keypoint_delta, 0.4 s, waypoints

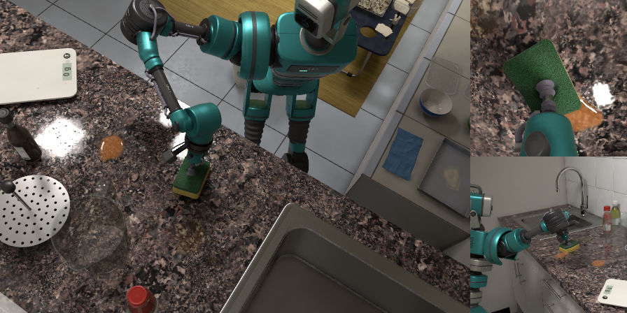R -32 998 476, -16 93 -34, -84 5 54, 40. Camera 1024, 8 88 47, 100 -9 0

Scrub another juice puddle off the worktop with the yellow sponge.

R520500564478500499500505524
